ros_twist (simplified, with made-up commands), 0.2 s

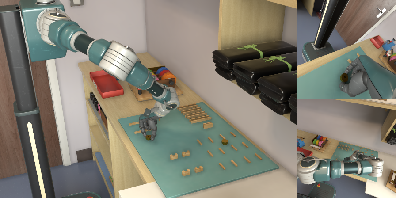R 362 -279 26, 0 0 -100, -45 90 0, 15, tips 15 26 124, 15 67 126, 6 43 74, -10 41 66, -21 39 60. Base. Camera -57 -1569 833, 28 86 -43, 94 -33 -4

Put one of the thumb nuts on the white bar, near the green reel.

twist: {linear: {x: 0.000, y: 0.000, z: 0.000}, angular: {x: 0.00, y: 0.00, z: 0.00}}
gripper: {position: 0.009}
thumb: {thumb_x: 0.000, thumb_y: 0.012, thumb_z: 0.000}
index: {index_x: 0.000, index_y: -0.021, index_z: 0.001}
middle: {middle_x: 0.000, middle_y: 0.000, middle_z: 0.000}
ring: {ring_x: 0.000, ring_y: 0.000, ring_z: 0.000}
little: {little_x: 0.000, little_y: 0.000, little_z: 0.000}
cmd_vel: {linear: {x: 0.000, y: 0.000}, angular: {z: 0.00}}
